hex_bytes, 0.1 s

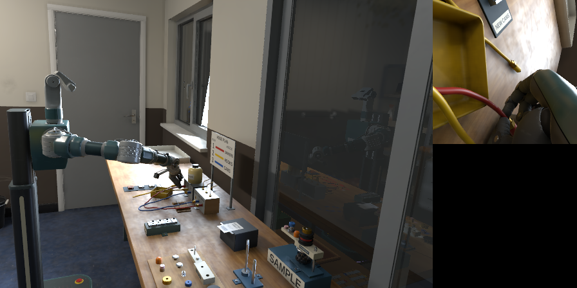R -175 623 1688, 50 86 13, -42 11 90, 0, tips 19 36 105, 19 53 107, 6 43 67, -10 41 60, -21 41 54. Base. Camera 653, 1 20 98, 100 -5 0

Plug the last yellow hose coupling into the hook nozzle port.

7EE7FD80F800800800FFF8018137F68008008008008008008008008007F780A7F1800800800
